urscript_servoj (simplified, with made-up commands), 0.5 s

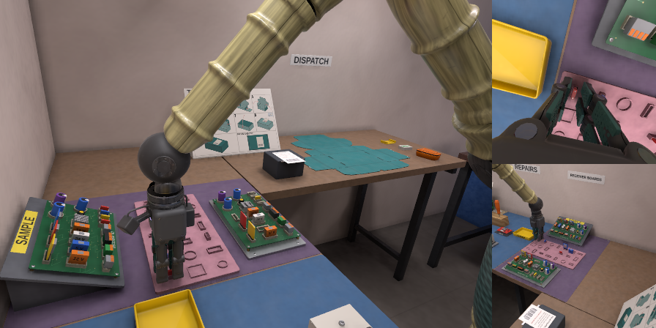R joints 137 -4 8 98 -4 -39 -13, 775 -115 29, 0 0 -100, 42 -91 1, 20. Torso joints 539. Base. Camera 650 370 448, -3 -93 -37, -100 1 6
servoj([2.3879, -0.0754, 0.1387, 1.7111, -0.0729, -0.6720, -0.2206])
rq_move(210)
set_torso([0.539])
set_base([0.000, 0.000, 0.0000])

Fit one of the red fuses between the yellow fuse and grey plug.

servoj([2.3887, -0.0756, 0.1391, 1.7119, -0.0726, -0.6723, -0.2202])
rq_move(255)
